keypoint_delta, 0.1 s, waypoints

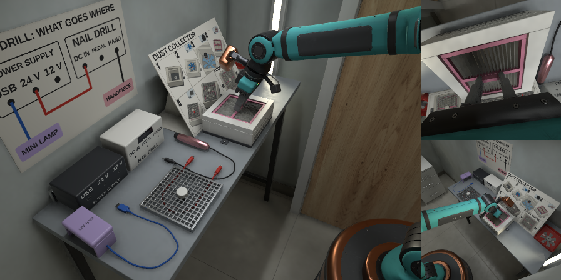R 96 535 859, -28 95 15, -48 0 -88, 35. Camera 621, -1 63 78, 100 1 0

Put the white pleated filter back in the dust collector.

R500501500510499519490499482
